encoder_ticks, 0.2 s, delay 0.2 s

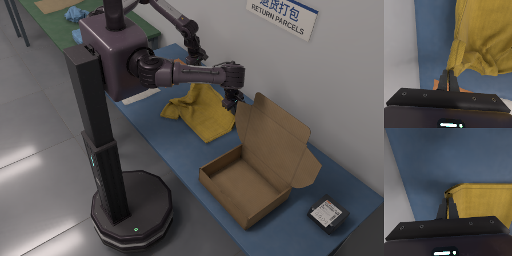R joints 91 41 -123 89 -47 -11 -133, 558 -234 916, 27 0 -96, -96 -1 -27, 4. L joints 104 18 -125 92 -55 -4 74, 561 82 1001, 30 0 -95, -95 -1 -30, 4. Torso joints 849. Base. Camera -424 -1102 2042, 45 56 -70, 80 -60 4
3087,2514,648,3065,1515,1928,535,4,3237,2254,630,3093,1425,2001,2889,4,849,0,0,2048

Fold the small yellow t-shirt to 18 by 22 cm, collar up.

3043,2460,646,2962,1549,1957,509,6,3158,2232,646,2982,1447,1975,2817,0,849,0,0,2048
